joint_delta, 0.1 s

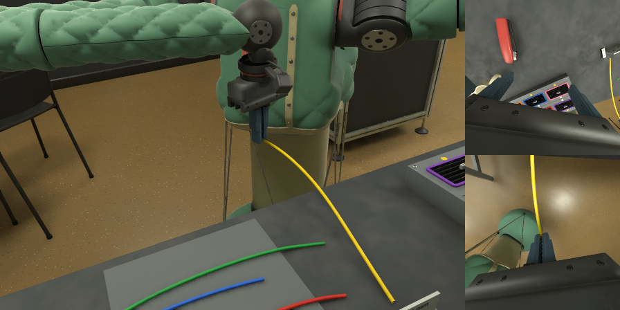R joints 97 26 -88 139 -82 89 -123, 417 33 50, 0 0 -100, 83 -56 1, 4. L joints 142 75 -125 107 106 -101 30, 644 550 215, 0 0 -100, 0 -100 0, 110. Torso joints 473. Camera 1058 195 412, -81 -28 -52, -29 96 -6

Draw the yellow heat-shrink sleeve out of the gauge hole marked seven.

R502465500463504496471496 L499500500500500501500500 T501
